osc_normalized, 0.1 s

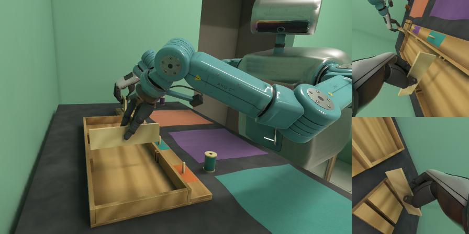R 653 -336 874, 1 -42 -91, 100 1 0, 2, tips 15 36 124, 24 54 125, 6 52 125. L 721 130 896, 43 0 -90, -1 100 0, 2, tips 16 -38 125, 24 -55 125, 7 -56 125. Base. Camera 813 633 1087, -38 -88 -28, -92 38 7

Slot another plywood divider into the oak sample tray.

[0.012, 0.052, 0.049, 0.000, -0.001, 0.077, 1.00, 0.000, 0.000, 0.000, 0.000, 0.000, 0.000, 0.000, 0.000, 0.000, -0.003, 0.000, -0.004, 0.000, 0.000, 0.000, 1.00, 0.000, 0.000, 0.000, 0.000, 0.000, 0.000, 0.000, 0.000, 0.000, 0.000, 0.000, 0.000]
